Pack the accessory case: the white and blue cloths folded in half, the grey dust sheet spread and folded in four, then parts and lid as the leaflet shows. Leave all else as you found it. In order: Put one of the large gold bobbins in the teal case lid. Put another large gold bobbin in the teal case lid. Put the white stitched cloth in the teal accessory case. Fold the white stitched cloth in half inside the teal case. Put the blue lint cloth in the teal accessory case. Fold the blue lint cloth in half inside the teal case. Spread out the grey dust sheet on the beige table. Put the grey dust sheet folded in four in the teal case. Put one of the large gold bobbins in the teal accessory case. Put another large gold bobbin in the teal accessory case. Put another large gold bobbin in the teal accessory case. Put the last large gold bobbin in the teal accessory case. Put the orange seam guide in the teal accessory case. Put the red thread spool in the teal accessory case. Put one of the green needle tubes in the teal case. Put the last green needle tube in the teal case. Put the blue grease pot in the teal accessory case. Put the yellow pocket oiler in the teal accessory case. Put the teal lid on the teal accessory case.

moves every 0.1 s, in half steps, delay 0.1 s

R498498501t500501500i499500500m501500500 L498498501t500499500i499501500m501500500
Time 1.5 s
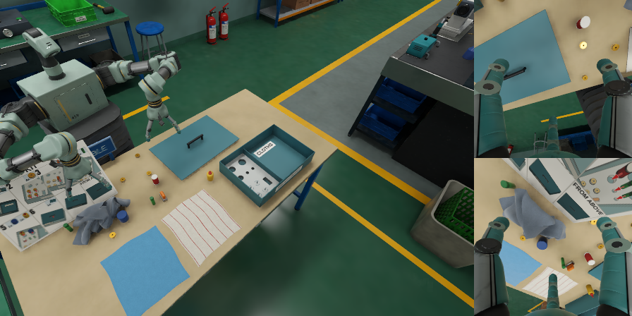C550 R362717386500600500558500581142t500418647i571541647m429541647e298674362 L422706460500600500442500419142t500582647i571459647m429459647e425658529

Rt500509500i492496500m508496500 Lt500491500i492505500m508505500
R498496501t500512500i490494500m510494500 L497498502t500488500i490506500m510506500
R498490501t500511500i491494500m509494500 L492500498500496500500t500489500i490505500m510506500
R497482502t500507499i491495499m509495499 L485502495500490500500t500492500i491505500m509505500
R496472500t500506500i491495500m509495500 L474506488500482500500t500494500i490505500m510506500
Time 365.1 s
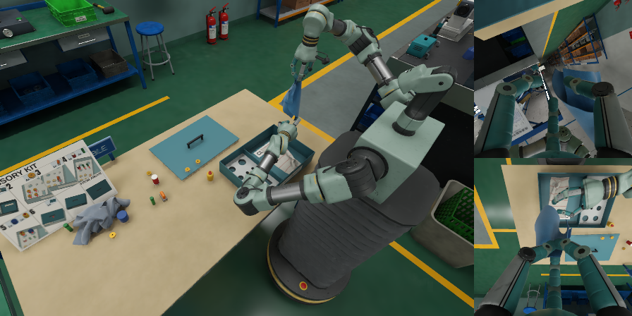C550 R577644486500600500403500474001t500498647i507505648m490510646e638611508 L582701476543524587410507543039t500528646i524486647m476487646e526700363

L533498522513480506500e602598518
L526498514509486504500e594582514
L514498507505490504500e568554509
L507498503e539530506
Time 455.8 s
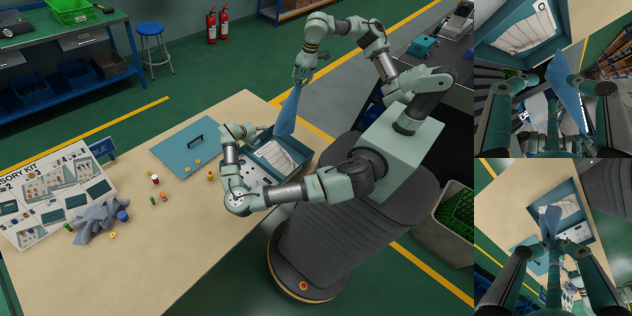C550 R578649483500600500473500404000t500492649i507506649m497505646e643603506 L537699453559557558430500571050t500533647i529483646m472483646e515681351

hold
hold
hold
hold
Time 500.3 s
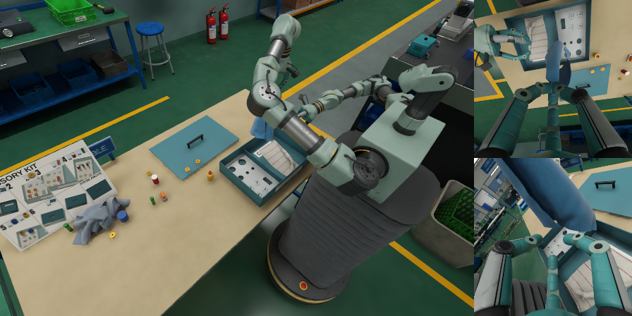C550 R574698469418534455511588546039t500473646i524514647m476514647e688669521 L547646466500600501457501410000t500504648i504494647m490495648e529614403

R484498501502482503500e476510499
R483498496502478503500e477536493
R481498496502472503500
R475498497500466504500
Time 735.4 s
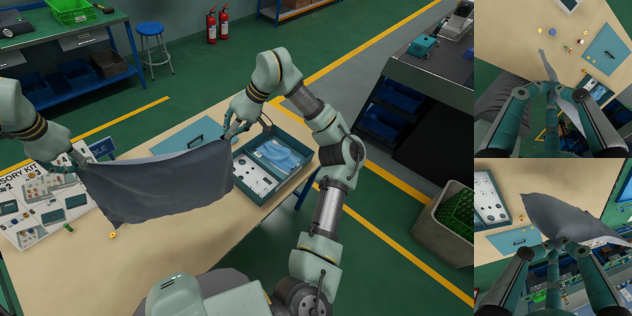C550 R503629379460591498409460486000t500495648i509505649m495504649e576616351 L405629345505598518467485593001t500504648i509493648m492493648e374605279

R498496497488538489500
R500496496488538489500
R500496496488538489500
R500498496489538490500
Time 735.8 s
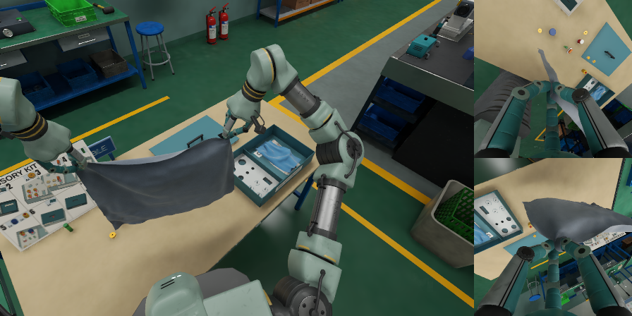C550 R502628379465594499407465510000t500496648i508505649m494504649e574613351 L405629345505598518467485593001t500504648i509493648m492493648e374605279

R500498496489538490500
R500498496489536490500
R499496498488536489500
R499496498488536489500
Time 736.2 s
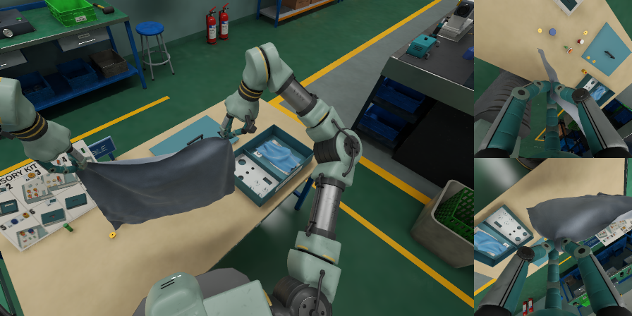C550 R502629379470596500410472532000t500496648i508505649m494504649e572611351 L405629345505598518467485593001t500504648i509493648m492493648e374605279

R499496498489538490500
R500498496490538492500
R500498496492538491500
R500498496494536490500
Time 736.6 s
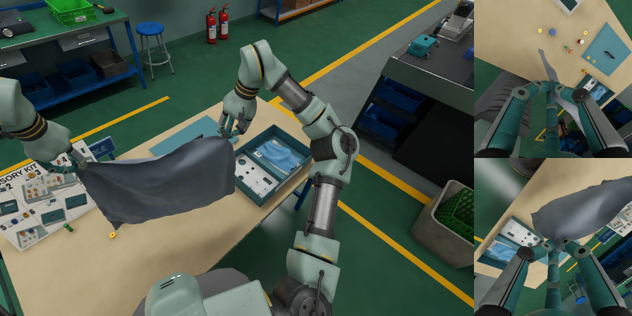C550 R502628379476597499417480553000t500496648i508505649m494504649e569609351 L404629345505598518467485593001t500504648i509493648m492493648e374605279

R500496496495536492500
R501496497495536492500
R501498497495536492500
R499498498495536492500
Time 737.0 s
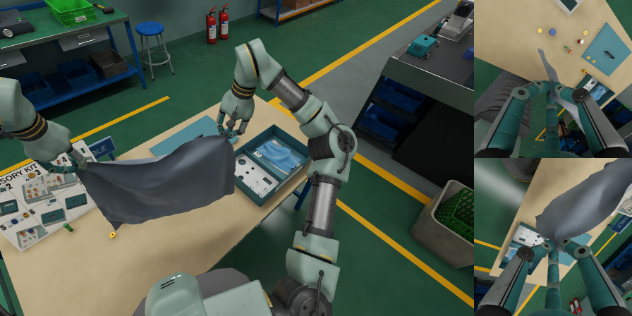C550 R502628379481598500430486570000t500496648i508505649m494504649e567607350 L404629345505598518467485593001t500504648i509493648m492493648e374605279

R498498497495536492500 L501498497
R498498497496536493500
R500498496496536493500
R501498497496534493500
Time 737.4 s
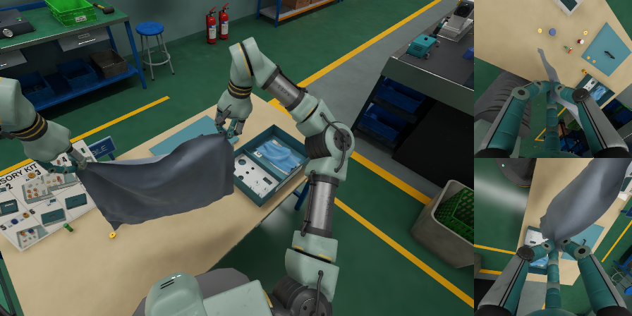C550 R502628379485599501445491583000t500496648i508505649m494504649e565606350 L404629345505598518467485593001t500504648i509493648m492493648e374605279

R501496497496530493500
R501496497497524495500
R501496497498514497500
R502498496499508498500
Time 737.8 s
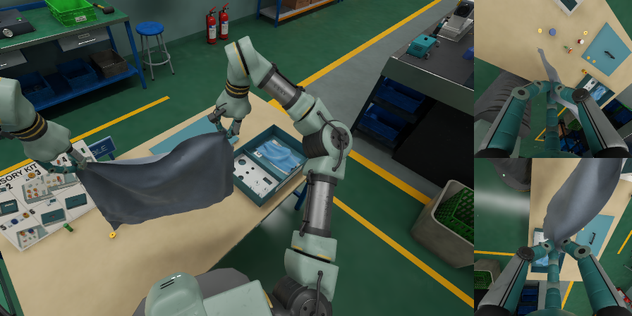C550 R502628379489599500460495591000t500496648i508506649m494504649e563605350 L404629345505598518467485593001t500504648i509493648m492493648e374605279

hold
hold
hold
hold
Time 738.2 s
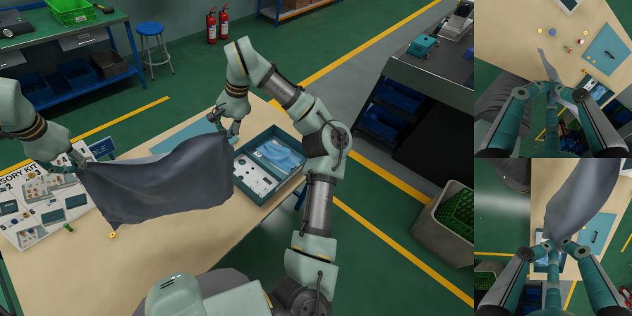C550 R502628379490599500462496592000t500496648i508506649m494504649e562605350 L404629345505598518467485593001t500504648i509493648m492493648e374605279

hold
hold
hold
hold
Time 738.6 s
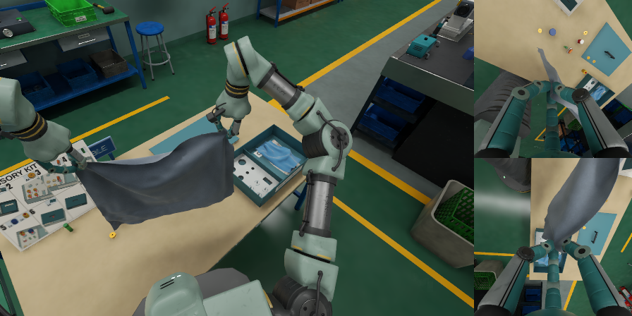C550 R502628379490599500462496592000t500496648i508505649m494504649e562605350 L404629345505598518467485593001t500504648i509493648m492493648e374605279

hold
hold
hold
hold
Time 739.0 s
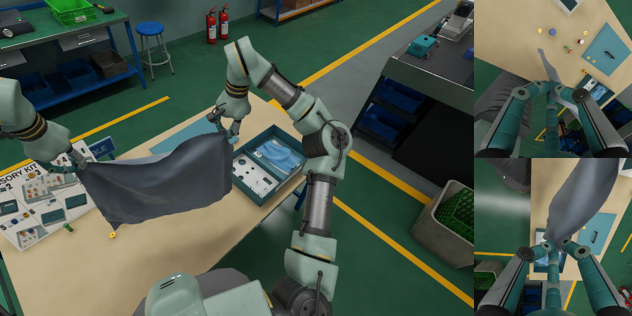C550 R502628379490599500462496592000t500496648i508505649m494504649e562605350 L404629345505598518467485593001t500504648i509493648m492493648e374605279

hold
hold
hold
hold
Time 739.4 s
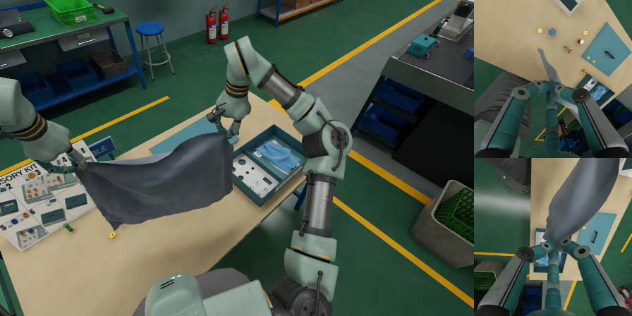C550 R502628379490599500462496592000t500496648i508505649m494504649e562605350 L404629345505598518467485593001t500504648i509493648m492493648e374605279

hold
hold
hold
hold
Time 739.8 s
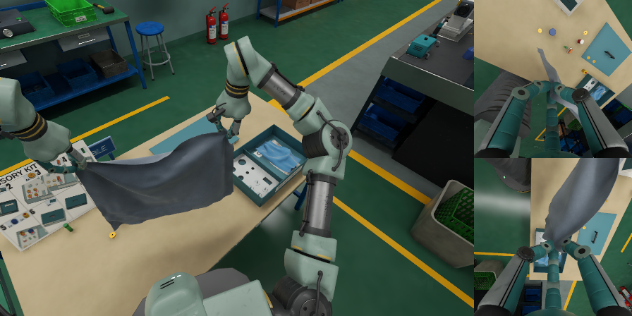C550 R502628379490599500462496592000t500496648i508505649m494504649e562605350 L404629345505598518467485593001t500504648i509493648m492493648e374605279

hold
hold
hold
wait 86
B500499504
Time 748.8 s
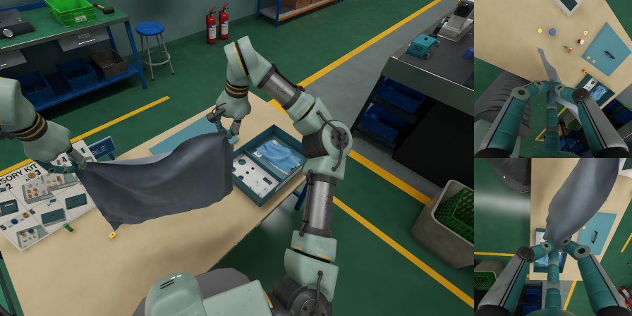C550 R502628379490599500462496592000t500496648i508505649m494504649e562605350 L404629345505598518467485593001t500504648i509493648m492493648e374605279

B501494515
B503487531
B505480547
L508496502498500501500 B507475560
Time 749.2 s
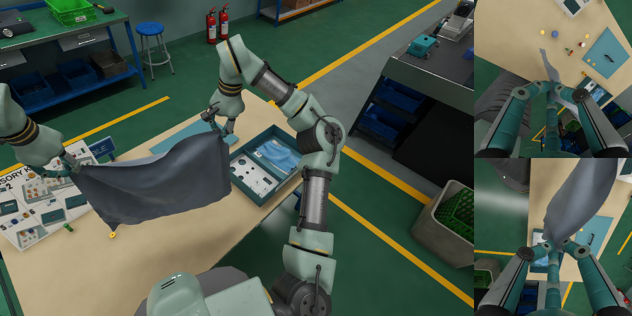C550 R496628381490599500457496590000t500496648i508505649m494504649e560605354 L401629341504598518461485591001t500504648i509493648m492493648e375605275

B508470569
B509468574
L502498499 B509469575
B509471571
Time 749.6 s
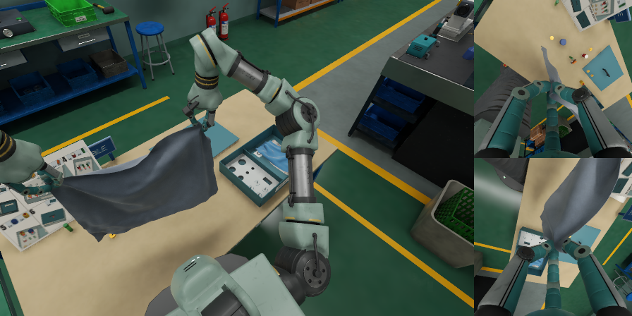C550 R480629386490599498440496580000t500496648i509505649m494504649e548605371 L395629329500598518445485582001t500504648i508493648m492493648e381605260

B507474562
B505479549
B504486534
B502493517
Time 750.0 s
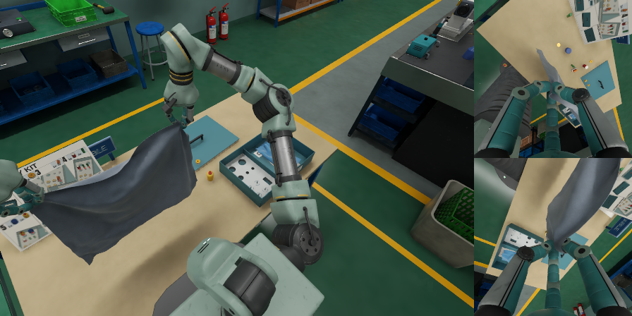C550 R465629388490599496428496569000t500496648i509505649m494504649e533605384 L390629317497598518432485572001t500504648i508493647m492493648e388605245

hold
hold
hold
hold
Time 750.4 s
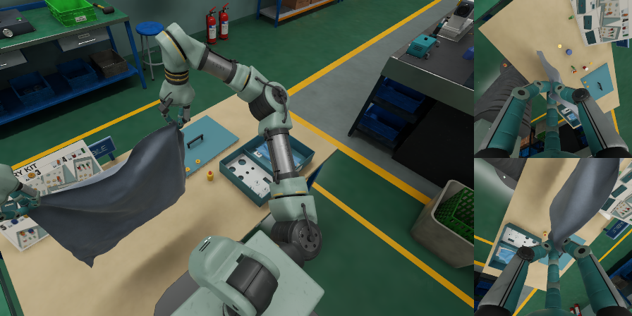C550 R464628387490599496427496568000t500496648i509505649m494504649e531605387 L389629315497598518431485571001t500504648i508493647m492493648e390605243

hold
hold
hold
hold
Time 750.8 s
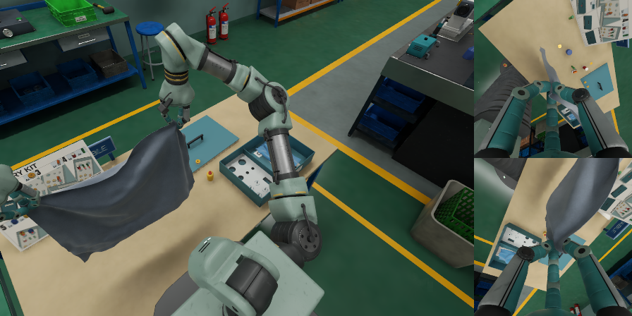C550 R463628388490599496427496568000t500496648i509505649m494504649e531605386 L389629316497598518431485571001t500504648i508493647m492493648e390605243

hold
hold
hold
hold
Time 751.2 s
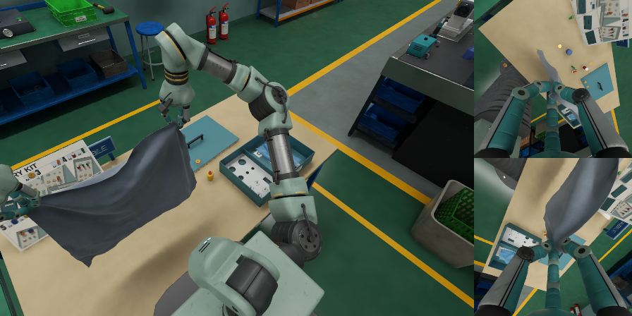C550 R464628388490599496427496568000t500496648i509505649m494504649e531605387 L389629315497598518431485571001t500504648i508493647m492493648e390605243

L502498499
R503500501 L502500499
R501504502 L500504500
R500508504 L498506501
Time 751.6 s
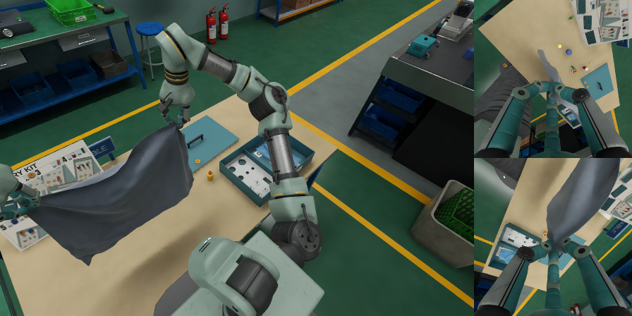C550 R464629388490599496427496568000t500496648i509505649m494504649e531605387 L389629316497598518431485571001t500504648i508493647m492493648e390605243

R497512507502500499500 L496510505497500499500
R496516509 L493514507497502499500
R494520513 L492520510496502500500
R495524518501498497500 L488524510496502500500
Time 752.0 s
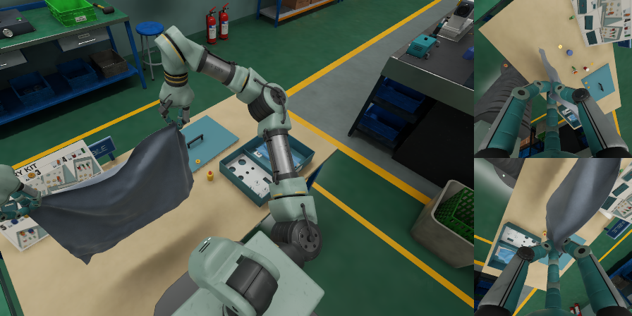C550 R463631389491600496427496568000t500496648i509505649m494504649e530606387 L388631317497599517431486571001t500504648i508493647m492493648e389606244

R493526519 L489526512496502500500
R493528519502498496500 L486528511494502499500
R493530519 L487528513
R493530519 L486528511496502498500
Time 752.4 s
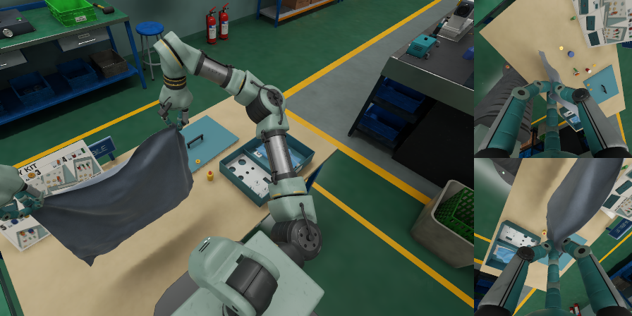C550 R461636393493600497426497567000t500496648i509505649m494504649e529608388 L386636319498599514432489572001t500504648i508493647m492493648e389608246

R494530520502500499500 L487528513497502499500
R494528520502498499500 L487528513496502500500
R493528519503498498500 L487528513496502500500
R490530518 L487528513494502499500
